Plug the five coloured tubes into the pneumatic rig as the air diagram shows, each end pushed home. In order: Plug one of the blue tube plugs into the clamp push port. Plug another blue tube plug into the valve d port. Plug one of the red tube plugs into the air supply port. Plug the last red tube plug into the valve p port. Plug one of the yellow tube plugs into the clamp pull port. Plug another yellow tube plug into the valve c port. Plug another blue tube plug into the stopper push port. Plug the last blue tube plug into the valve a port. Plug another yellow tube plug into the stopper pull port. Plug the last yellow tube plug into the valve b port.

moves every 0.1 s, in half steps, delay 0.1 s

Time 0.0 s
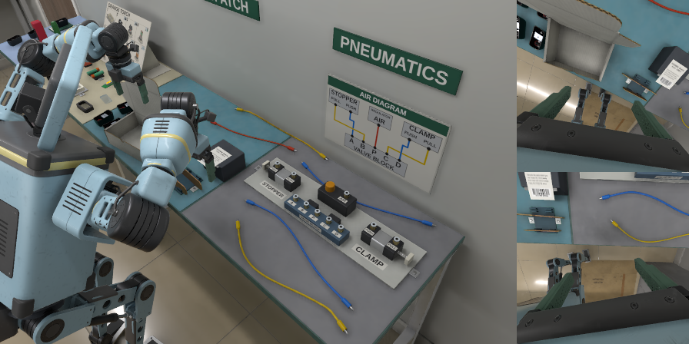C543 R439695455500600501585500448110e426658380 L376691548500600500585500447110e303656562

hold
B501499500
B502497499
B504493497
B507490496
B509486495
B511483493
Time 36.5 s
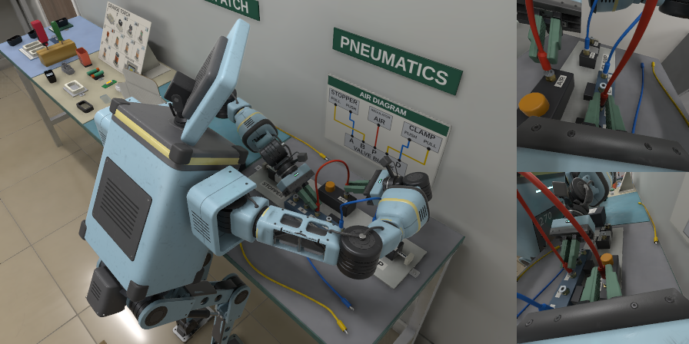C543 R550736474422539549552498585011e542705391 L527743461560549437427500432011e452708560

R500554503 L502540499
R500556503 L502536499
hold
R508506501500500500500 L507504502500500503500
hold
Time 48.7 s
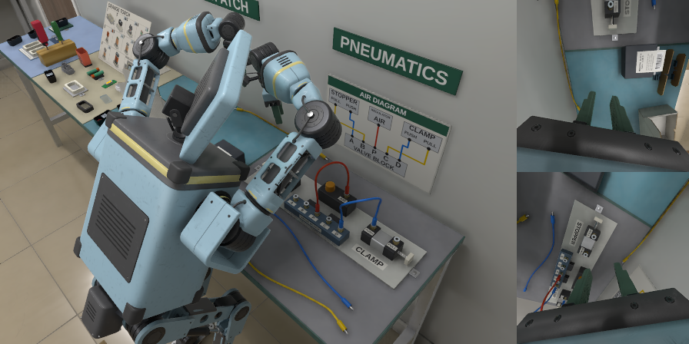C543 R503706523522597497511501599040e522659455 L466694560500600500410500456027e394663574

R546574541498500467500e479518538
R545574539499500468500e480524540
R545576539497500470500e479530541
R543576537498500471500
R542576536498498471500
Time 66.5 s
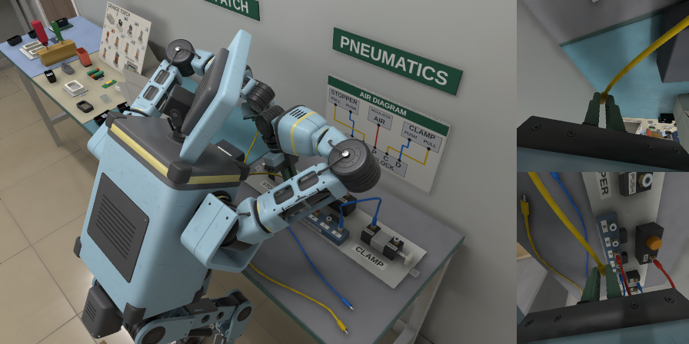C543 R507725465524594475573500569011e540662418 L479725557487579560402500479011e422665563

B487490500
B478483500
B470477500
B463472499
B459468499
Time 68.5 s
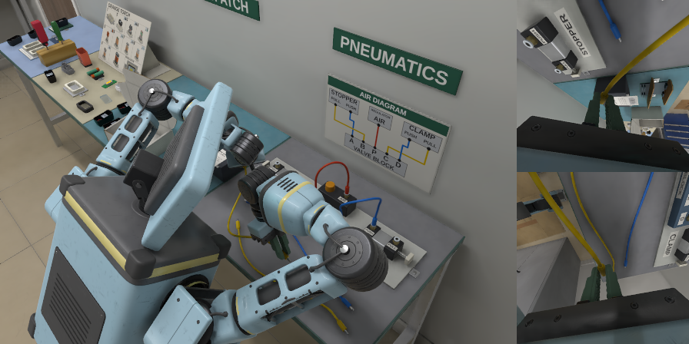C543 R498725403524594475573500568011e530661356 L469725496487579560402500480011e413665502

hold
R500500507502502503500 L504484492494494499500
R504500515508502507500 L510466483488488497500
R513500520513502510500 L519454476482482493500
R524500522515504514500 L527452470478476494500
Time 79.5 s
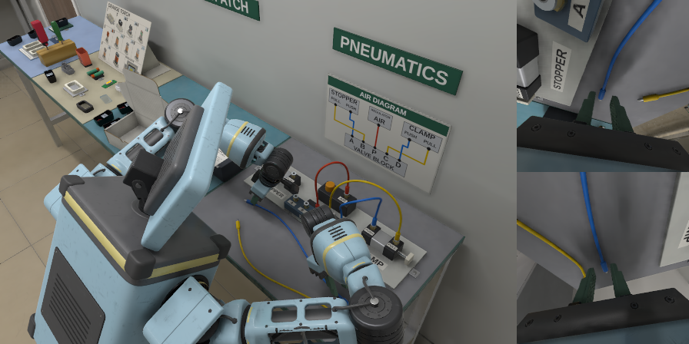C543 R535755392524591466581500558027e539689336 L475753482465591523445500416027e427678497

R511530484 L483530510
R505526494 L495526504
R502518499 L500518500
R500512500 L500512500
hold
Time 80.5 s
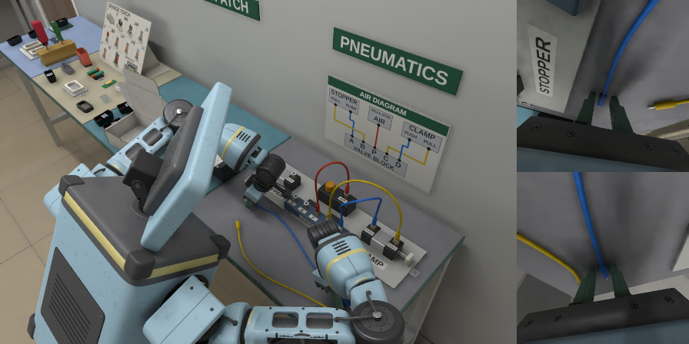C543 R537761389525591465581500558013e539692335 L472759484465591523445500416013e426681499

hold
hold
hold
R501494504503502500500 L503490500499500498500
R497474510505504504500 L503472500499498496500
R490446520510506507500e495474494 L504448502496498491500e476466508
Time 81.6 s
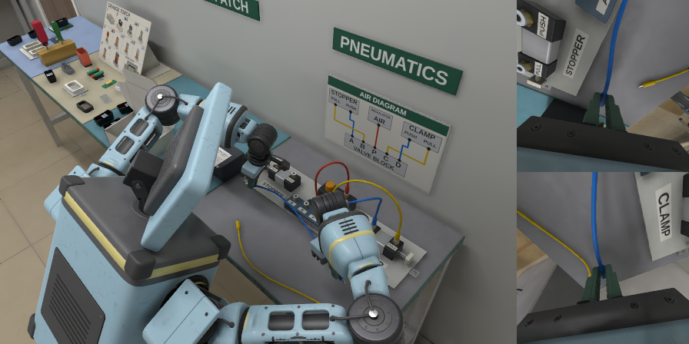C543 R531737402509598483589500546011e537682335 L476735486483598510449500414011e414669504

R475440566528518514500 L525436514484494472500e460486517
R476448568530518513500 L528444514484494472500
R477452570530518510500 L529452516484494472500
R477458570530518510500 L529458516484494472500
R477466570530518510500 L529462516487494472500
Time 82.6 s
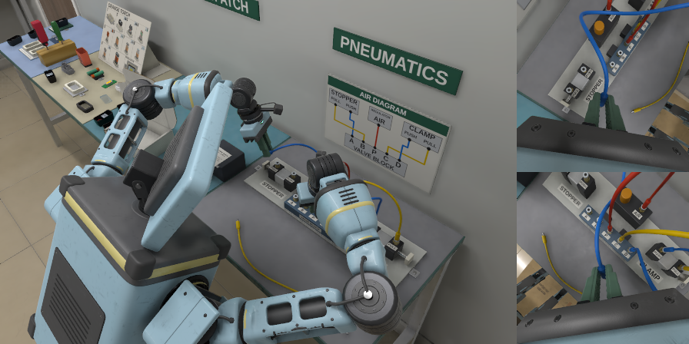C543 R519716439495593537599500513011e537677344 L492713494536592484459500409011e397671513

R481492567532518503500 L531490514488496471500
R482496569531518502500e502502516 L531496514488496471500
R483500568532518499500e500498520 L531500514487494470500
R483504568533518498500 L529504516487494470500
R484512565532518499500 L529510516488494471500
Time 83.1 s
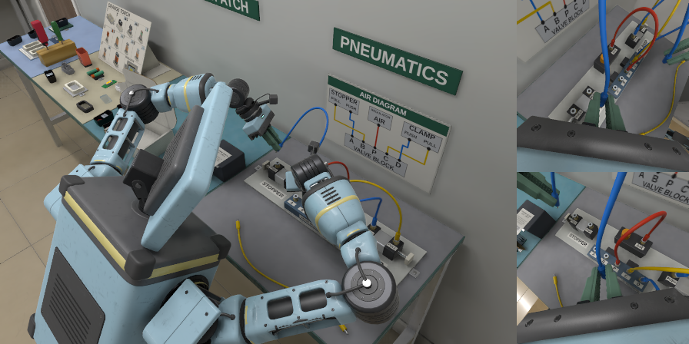C543 R514715457503578563600500496011e537678350 L500712498560576476463500407011e392680517

R485518564530518497500 L531518514488494471500
R487526560532520496500 L531528512490494470500
R489536558534520495500 L528538511490494470500e485548514
R490548553532518493500 L527550510490494470500
R492564549531518492500 L523566508490494470500
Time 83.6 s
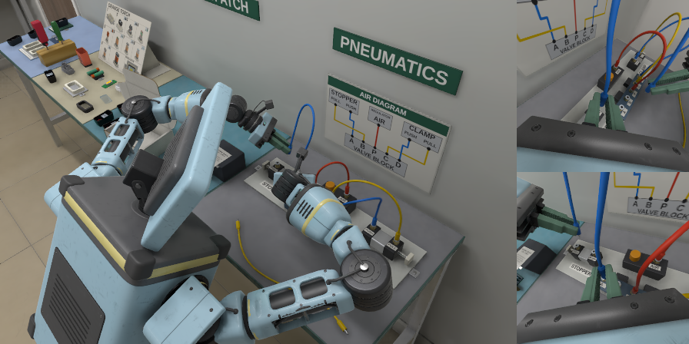C543 R510723473517557580598500479011e538687362 L508720501579555474469500405011e388693521

R495568536528516494500 L518568504492496476500
R498556521519510496500 L510556503495496484500e497544502
R500536507512506496500 L506536501497498490500e496524501
R500516503 L502516499e500510500
Le497502500
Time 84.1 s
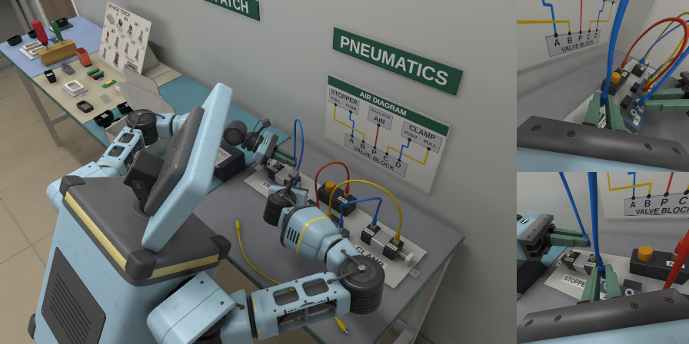C543 R509736478526543586596500471011e538703368 L511732501587542473471500404011e387704521

hold
hold
hold
R502500499
R503500500
R503500500
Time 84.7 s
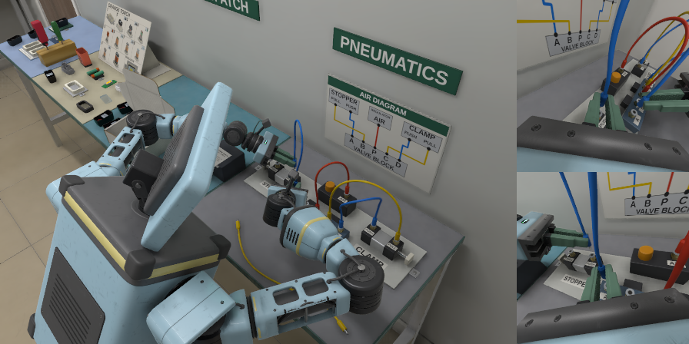C543 R510736478526544586596500471011e538703368 L511732501587542473471500404011e387704521

hold
hold
R496512495 L496512498502500499500
R494522492 L493522498
R496524495e500510500 L494524499
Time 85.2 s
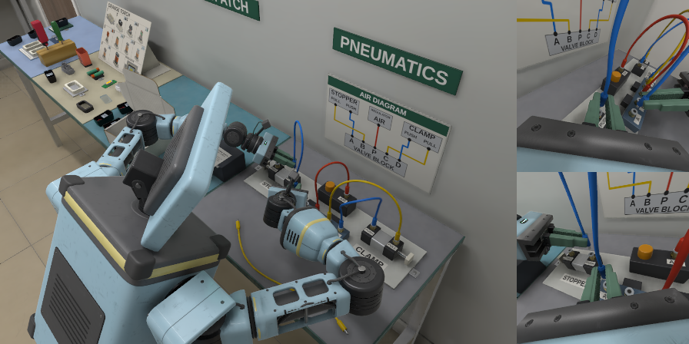C543 R509739478526544586596500471011e538705368 L510735501587542474471500404011e387705521

R499518498 L500516500
R500512500 L500514500
R500514500 L500512500
R500514500 L500514500
R500518500 L500516500
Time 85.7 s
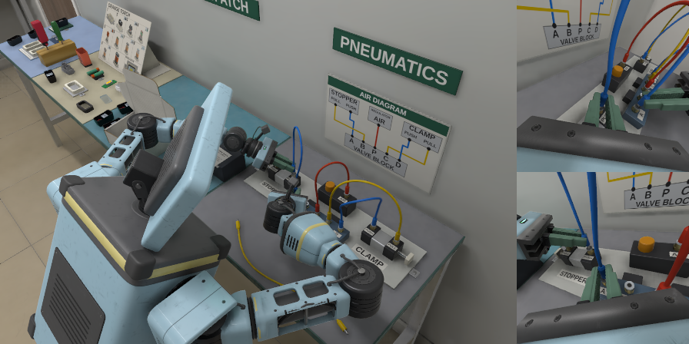C543 R509742477526543586596500471011e538707368 L510738501587541474471500404011e386707521

R500528500 L500528500
R500536500 L500538500
R500542500 L499544498
R500544500 L499550498
L500544500
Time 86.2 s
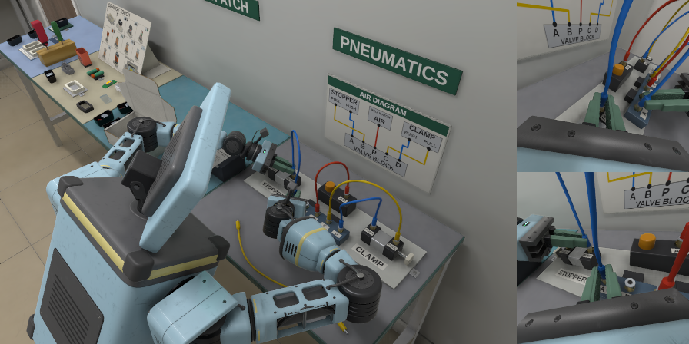C543 R509744477527540588596499471011e538711367 L510741501589538474471502404011e386711521

R501546502
hold
hold
R501528502e499492506 L500528500
R501514502e501482504 L500512500
R501504502e501482504 L500504500
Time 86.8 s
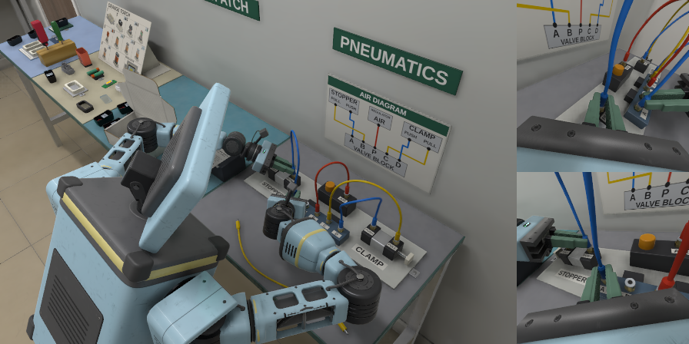C543 R509744477527541587596500471011e538709368 L510741501588539474471501404011e386710521

R500498500e501486502 L500498500
hold
R500500500500500500516 L499500498501500502516
hold
hold
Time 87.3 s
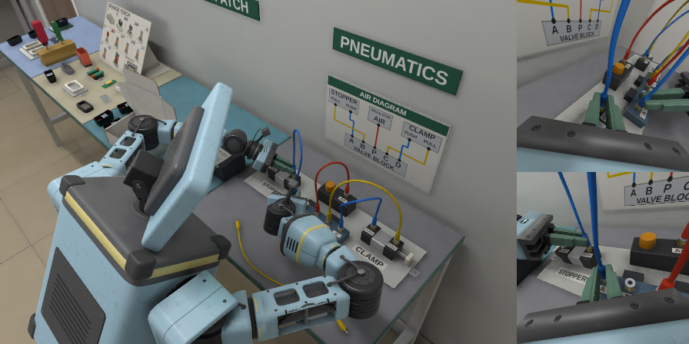C543 R509744478526543586596500471018e538708368 L511741501587542474471500404017e387709521

hold
R500500497 L498500501
R498496487494498502500 L488496501502504506500
R496492471488494504500 L476490501504510512500
R495488454481490504500 L464486495507514520500
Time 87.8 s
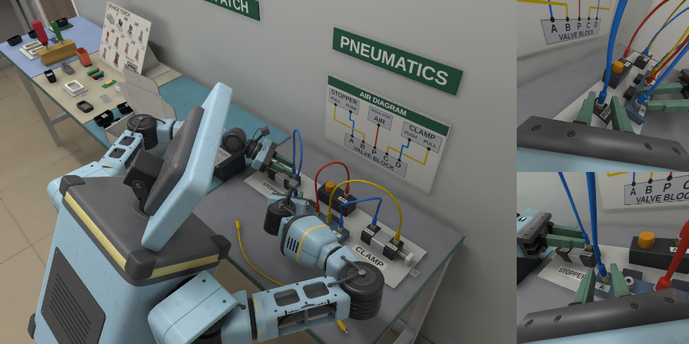C543 R508743475524547585596501473027e539705365 L508739501584546472468501405027e385708522

R499488438475488506500 L458488487510518527500e490462503
R502488433472486506500e507436442 L457488480513520530500e503456500
R504490432472486506500e501438442 L461492475514522529500e509460498
R507494432472486506500e498446444 L463494471516522528500e506478498
R509496433471486504500 L463496468516520528500e516462495
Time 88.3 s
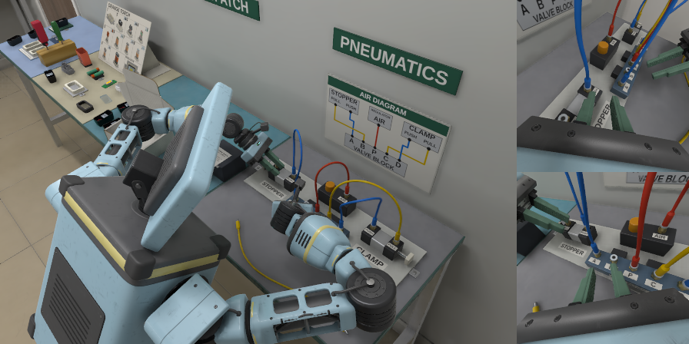C543 R509740457511567573599500485027e540690351 L497737496564569465451502413027e385699522

R509496433471484504500 L463498465516520528500e522454493
R510496430470486503500 L467496462518520527500
R511498432470486503500 L468498461520522527500
R511500434470486503500 L469498463520522527500
R512500433471486502500e492484466 L469502463521520524500
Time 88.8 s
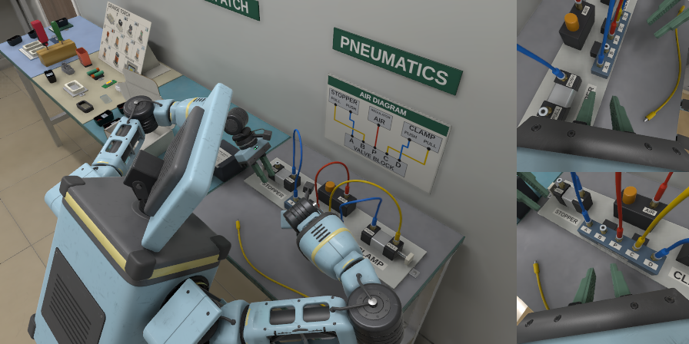C543 R512739441502583556600500497027e538684340 L488736487540586469436502423027e390690520

R514500432473486500500 L470502460521520524500
R515500434472486499500 L471502459522520523500
R515502434469486498500 L471504459524520522500e538462477
R515502436470486497500 L473504460524520522500
R515504436472486496500 L471504459524520519500
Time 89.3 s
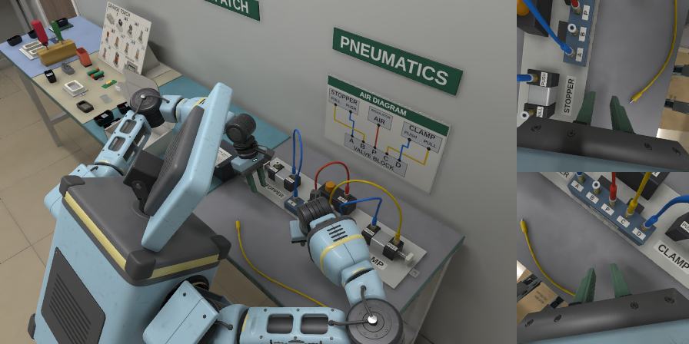C543 R516740421496595530599500511027e536682330 L480737475513598485422501438027e402678513

R516504438472486496500 L473506460524520519500
R517504440472486496500e500510490 L474506459526522518500
R515506441472486496500e501512492 L475508461528520517500
R517508440471486494500e500504490 L475508461528520517500
R515508441472486493500e497494492 L477510462528520517500
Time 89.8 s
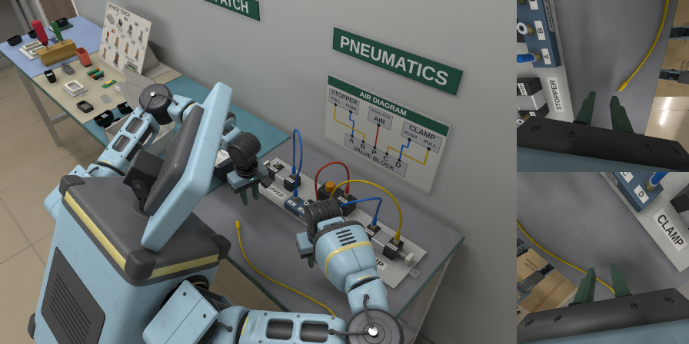C543 R520741405498600505597500525027e536683327 L473739465496600509411501454027e414671504

R517510442474486492500 L477512462528520514500
R516512445473486490500 L478514464530520513500
R515514446473486490500 L479514466531520512500e548478444
R514516449474486489500 L480516467530520510500e547480439
R515518451474486489500 L483520470530520510500e547486437
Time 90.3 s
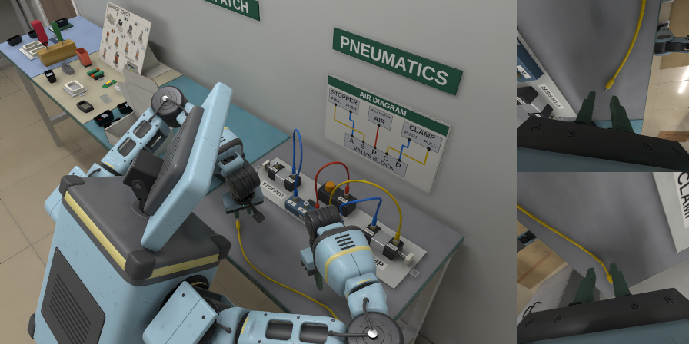C543 R525745390508598481593500537027e536683325 L467742455490592538404501472027e427665490

R515522456474486489500 L484524475530520507500
R512526463474488489500 L486528481530520507500
R509526476480490490500 L492526489524516505500
R505524486486492491500 L496522498517512502500
R501514494 L498514501508506501500
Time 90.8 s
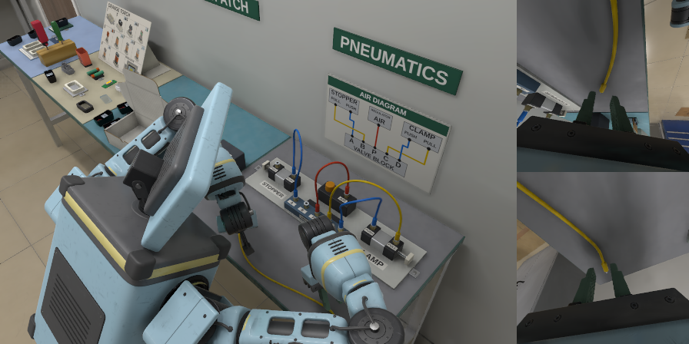C543 R528751381519591464588500547027e537685329 L464749451493580560401500487027e437665476

R500504500
R500500500500500500500
L499500498500500500500
hold
R502502499 L500500503
R510510480 L497508522
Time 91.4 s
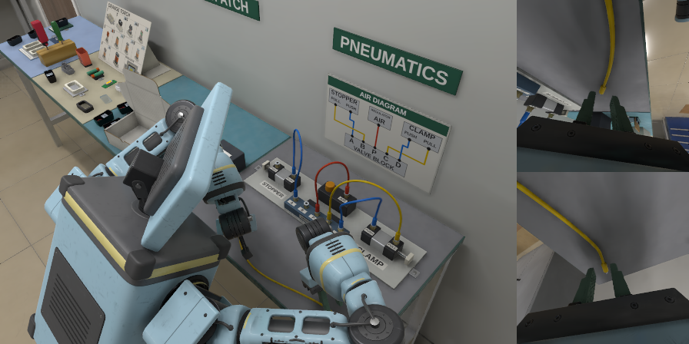C543 R528752381520591463588500548027e537685329 L464749451493579561401500488027e437666475

R519520463 L494518542500502500500
R520526460 L495526544
R516530471 L497530532
R510530483 L497530520
R504526492 L499526508
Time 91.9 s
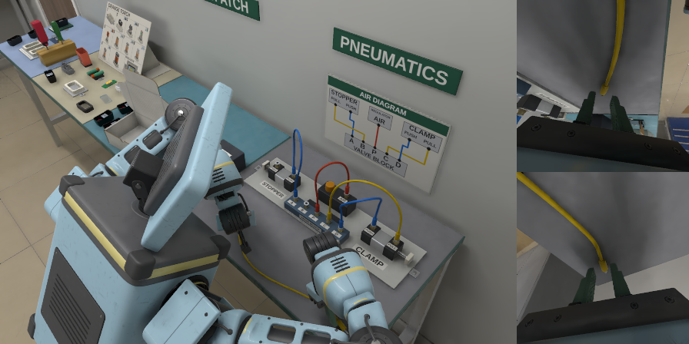C543 R532758373520591463588500548027e535691320 L463755460493579561401500489027e435669481

R500518497 L498520501
R500512500 L502512499
Re500494507
hold
hold
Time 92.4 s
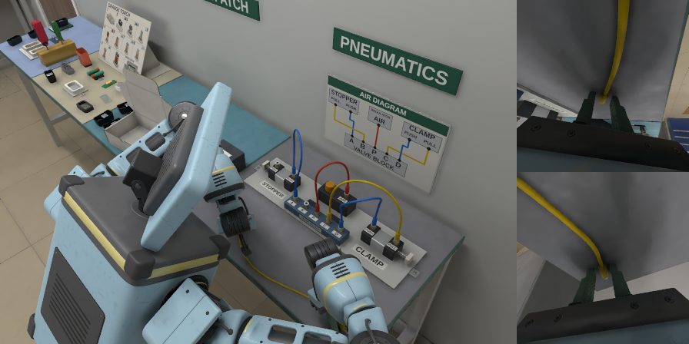C543 R532761373521591463588500548027e536690321 L463759460494579561401500489027e437671481

hold
R500506500500500500473 L500500500500500500473
hold
hold
hold
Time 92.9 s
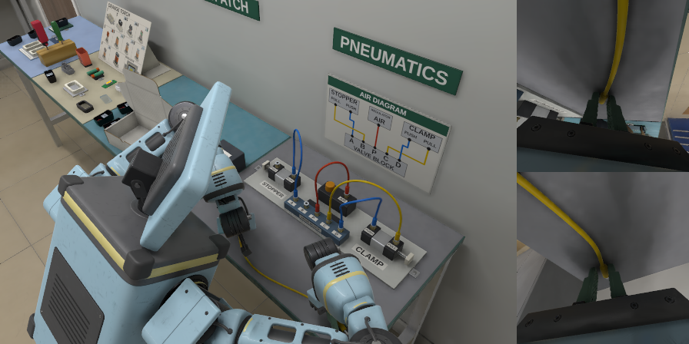C543 R531761372520590462588500548012e536690321 L462759460494579561401500489012e437671481

R506502505503502500500 L501498502498500501500
R501490514508504501500 L502486503493498500500
R492476523514506505500 L506472508486494498500
R483460540522510509500 L510460517479490496500e452476546
R479454556527514512500 L515454526472488496500e441478555
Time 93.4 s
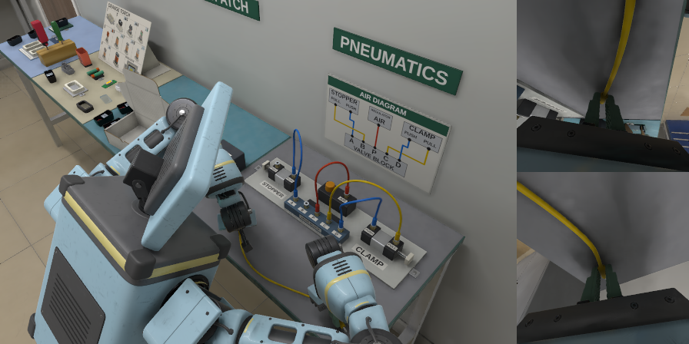C543 R530758376516593468590500544011e535689320 L463755462492583555401500486011e431668487

R481456567530516513500 L520454533468488494500
R483462573530516513500 L522460539468486494500
R484466575530516513500e502484516 L524464545470486493500
R485468574531516512500e500484517 L527466545468486491500
R487470575532516509500 L527470545470486490500
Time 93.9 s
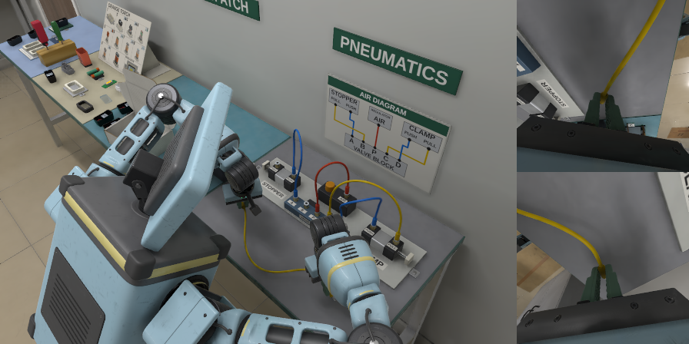C543 R526746395502600493595500530011e535685323 L469744472492596528403500474011e414668502

R488472577530516507500 L525472546470488490500
R488476577532516506500 L526474548470488490500
R489478578532516506500 L527476550470486487500
R491478577532516506500e503494518 L528478547470486487500e468522524
R491478577534516505500e503494518 L529478548470486487500e476520518
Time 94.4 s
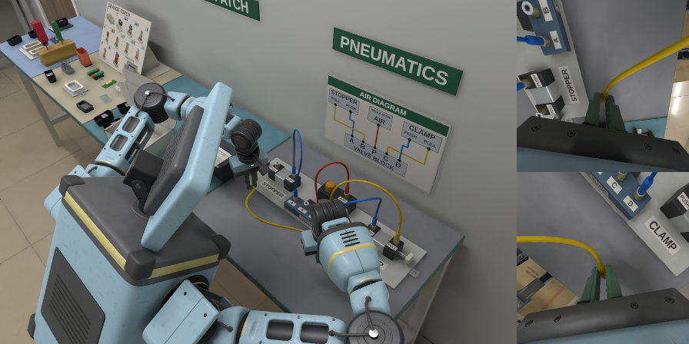C543 R523740413497598519599500517011e536684327 L475737483499600502407500464011e405673510

R491480577532516503500e504498519 L529480548472486486500
R491484577531516502500e505498524 L529482548472486486500
R493486578533516500500 L529486548472488486500
R492486576534516499500 L528486547474488485500
R494488575534516499500 L528488547472486483500
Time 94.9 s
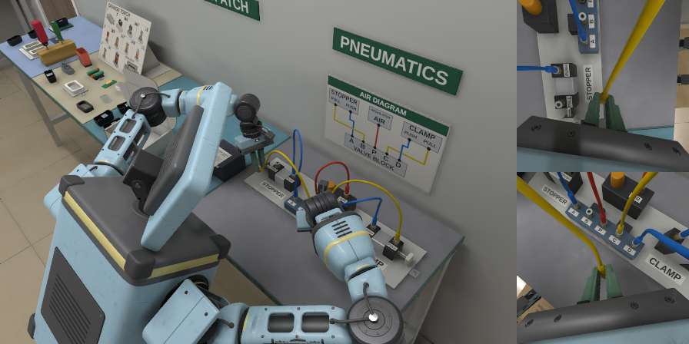C543 R520734437500587550600500500011e538684335 L484731497515595473412500452011e399682516

R493490573533516498500 L529490546472486483500
R495492574532516496500 L528494544474486482500
R497494572532516496500 L527494542474486482500
R496498568532516496500 L527498540474486482500
R497502565532516493500e506530548 L528502537476486481500e498534504
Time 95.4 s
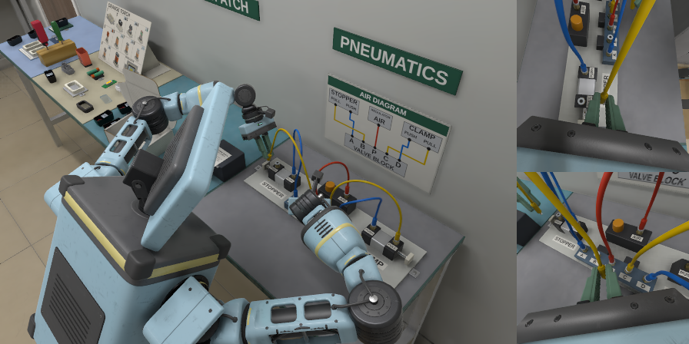C543 R518732456511568572599500485011e540688346 L491729509534582453419499441011e398692518

R497508560534516492500 L526510531476486478500e498536507
R499512551532516493500 L522514526477488480500e492538503
R501516537525514494500 L516518515481490484500e492536503
R501514522518510494500 L510516507486492488500e487528502
R500512507510506497500 L504514502492494493500
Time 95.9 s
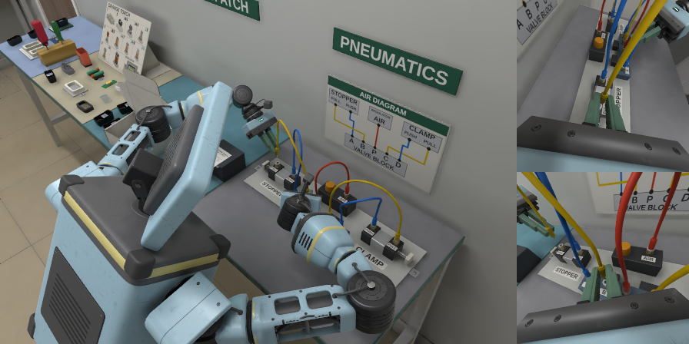C543 R518736469525547585596500472011e540700356 L497732516552564443426499433011e397701519

hold
R500500500502500499500
hold
hold
R498512497 L498510497
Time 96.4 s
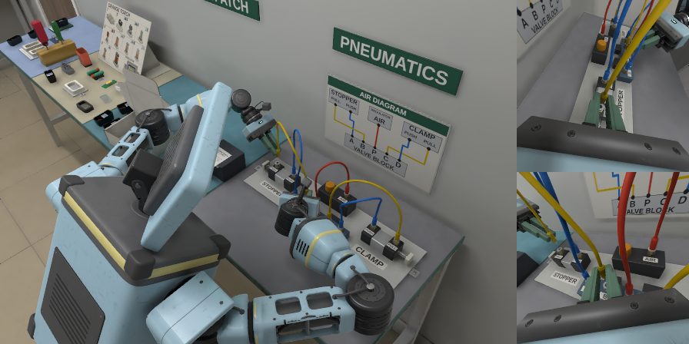C543 R517736470526544586596500471011e540702356 L497733516554562443427500431011e396702519

R496522495 L496518495499500498500
R498524497 L498522497
R499518498 L497516500
R500516500 L500514500
R502514499 L500514500
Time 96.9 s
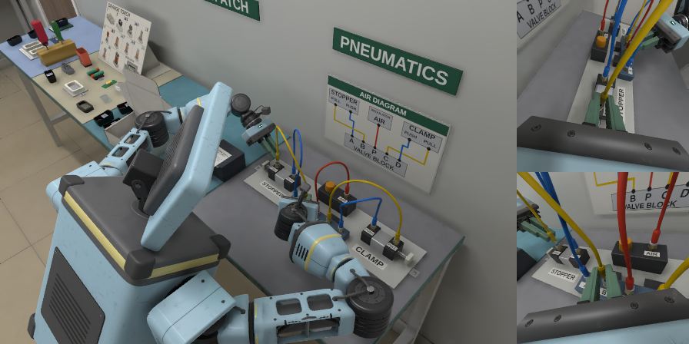C543 R517741469526544586596500471011e540706356 L497737515555561442427500431011e395705519

R500514500 L500514500
R500518500 L500518500
R500528500 L500532500
R500536500 L500544500
R501542502 L500544497
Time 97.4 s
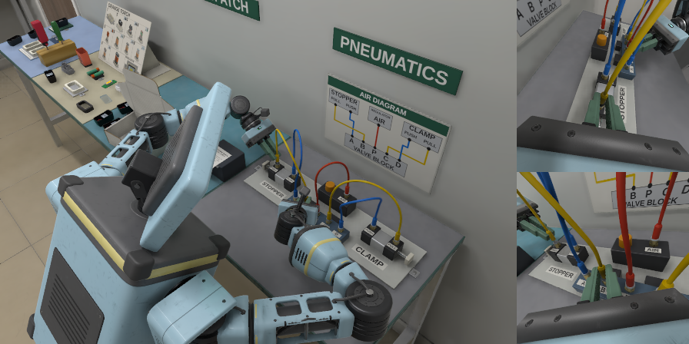C543 R517744469527542587596499471011e540709356 L496740516556560442428501431011e395707519

R501544502495500504500e498514504 L502550496e504510499
R501546502e499508506 L502544496
hold
hold
R501530502 L503528498
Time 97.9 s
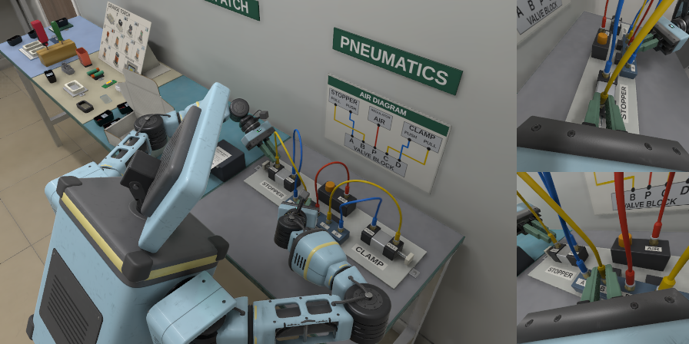C543 R517744469527539588596499470011e540710356 L496741516557559442428502431011e395707519

R501514502 L503514498
R501506502 L503504498
R501498502 L502498496
hold
R500500500500500500516 L500500497500500500516
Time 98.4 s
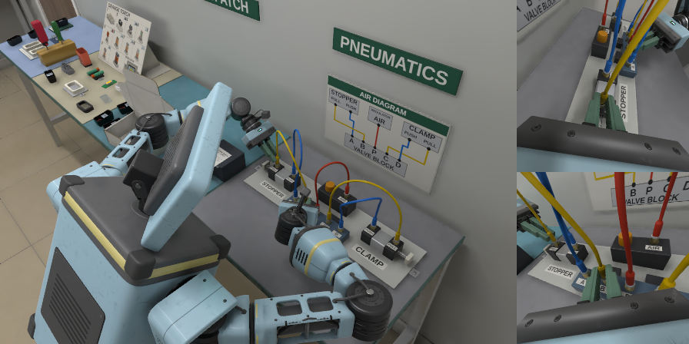C543 R517744469526544586596500471011e540708356 L496741515555561443428500431011e395706519

hold
hold
hold
R500500497 L500500503
R496492485497500502500 L492490516
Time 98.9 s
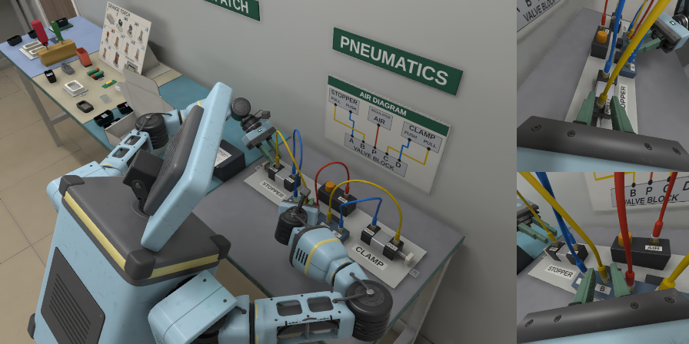C543 R517744469526544586596500471027e540708356 L497741515555561442428500431027e395706519

R492482469492500503500e502470483 L484478535500498500500
R485464454488500504500e504450472 L483466560500494500500
R481452442482500506500 L489458581500488500500
R481444439479500506500 L495452589500482500500
R481444442478500507500 L491452584500478500500e513468498
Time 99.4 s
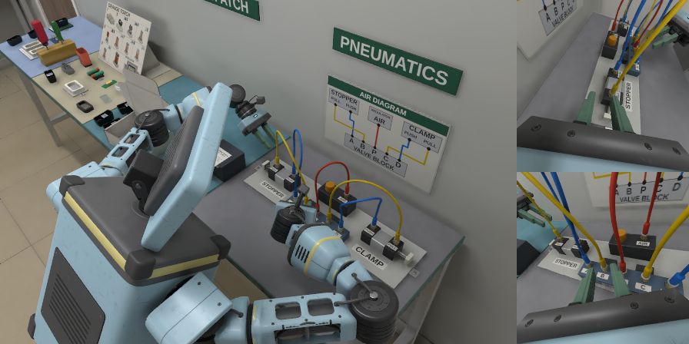C543 R513734457524555580596500471027e541696348 L493731532560561447434500425027e396702519

R482446446478500507500 L471456552500476500500
R483448450480500507500 L449460519501476502500
R482446453478500507540e488444477 L433468491500478500540
R482444453476500508540e484442482 L426474468500480500540
R486450458476500508540 L429480459500484500538
